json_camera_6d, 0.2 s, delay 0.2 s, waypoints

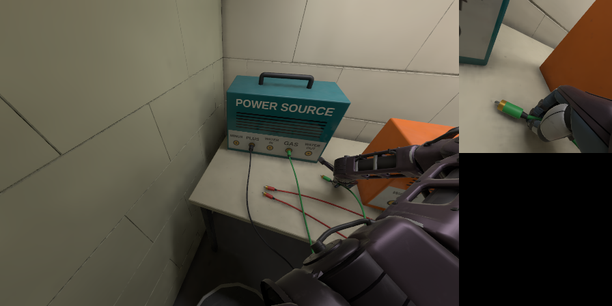R 446 135 649, -3 68 73, 91 -29 30, 0, tips 14 41 101, 19 46 106, 5 38 101, -9 36 47, -18 36 42. Base. Head -28 43. Camera 1360, 0 -73 -68
{"arm": {"position": [0.446, 0.135, 0.649], "rotation": [-0.414, -0.673, 0.613, 0.910, -0.285, 0.301], "gripper": 0.000, "thumb": [0.014, 0.041, 0.101], "index": [0.019, 0.046, 0.106], "middle": [0.005, 0.038, 0.101], "ring": [-0.009, 0.036, 0.047], "little": [-0.018, 0.036, 0.042]}, "base": [0.000, 0.000, 0.000], "head": [-0.483, 0.750]}

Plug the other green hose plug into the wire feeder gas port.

{"arm": {"position": [0.446, 0.137, 0.650], "rotation": [-0.414, -0.672, 0.614, 0.910, -0.286, 0.300], "gripper": 0.000, "thumb": [0.015, 0.052, 0.096], "index": [0.018, 0.033, 0.101], "middle": [0.004, 0.037, 0.101], "ring": [-0.009, 0.036, 0.047], "little": [-0.018, 0.036, 0.042]}, "base": [0.000, 0.000, 0.000], "head": [-0.479, 0.750]}
